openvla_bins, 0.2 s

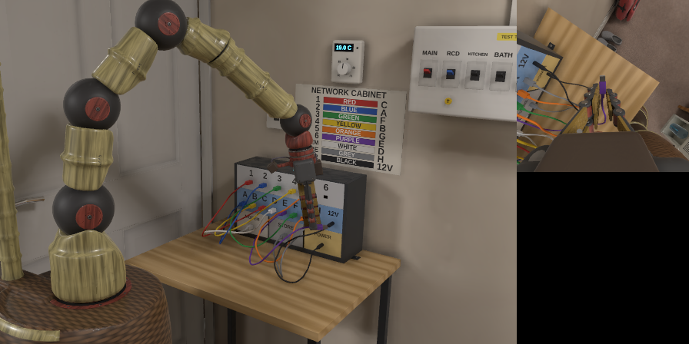R 144 132 1417, 18 95 25, -1 25 -97, 13. Camera 678, 1 -97 -25

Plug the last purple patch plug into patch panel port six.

129 111 141 129 101 121 0
